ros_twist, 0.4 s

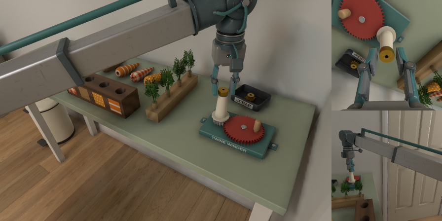R 710 -622 143, 0 0 -100, -54 84 0, 34. Base. Camera 208 -781 492, 63 45 -63, 53 -84 -7

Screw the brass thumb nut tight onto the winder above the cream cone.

twist: {linear: {x: -0.001, y: 0.000, z: 0.001}, angular: {x: 0.00, y: 0.00, z: 2.09}}
gripper: {position: 0.034}
cmd_vel: {linear: {x: 0.000, y: 0.000}, angular: {z: 0.000}}
